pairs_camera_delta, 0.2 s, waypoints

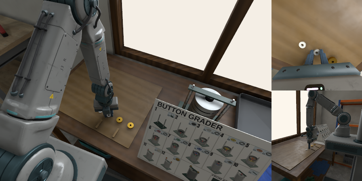R -141 125 836, -1 62 78, 99 -9 9, 21. Base. Camera 753, 2 -62 -78

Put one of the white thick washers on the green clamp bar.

position x=+0 y=+0 z=+0 rotation rx=+0.0 ry=+0.0 rz=+0.0 grip=-21 | base forward=+0 left=+0 turn_left=+0.0
